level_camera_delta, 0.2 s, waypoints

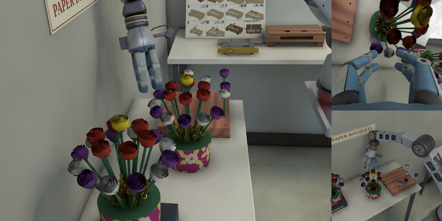R -60 394 890, 16 92 -36, 19 -39 -90, 39, tips 18 -27 146, 18 28 146, -18 27 147, -18 -27 147. Camera 575, -2 47 88, 100 5 0

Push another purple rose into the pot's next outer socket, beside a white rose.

R505511496500500500501t500500500i500500500m500500500r500500500
